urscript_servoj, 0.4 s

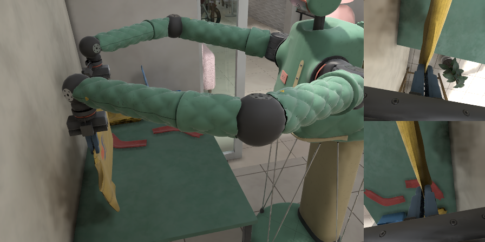R joints 103 33 -98 75 101 -92 -48, 944 -203 388, -1 0 -100, 100 -1 -1, 4. L joints 105 35 -100 75 102 -91 -51, 947 235 388, 0 1 -100, -100 1 0, 4. Torso joints 706. Base. Camera 791 1054 923, -13 -85 -50, -98 19 -7
servoj([1.8010, 0.5785, -1.7038, 1.3142, 1.7558, -1.6072, -0.8359]) # right
rq_move(246) # right
servoj([1.8292, 0.6056, -1.7532, 1.3071, 1.7722, -1.5911, -0.8971]) # left
rq_move(246) # left
set_torso([0.706])
set_base([0.000, 0.000, 0.0000])

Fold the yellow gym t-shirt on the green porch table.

servoj([1.8015, 0.5788, -1.7035, 1.3155, 1.7565, -1.6087, -0.8345]) # right
rq_move(255) # right
rq_move(251) # left
set_base([0.000, 0.000, 0.0003])
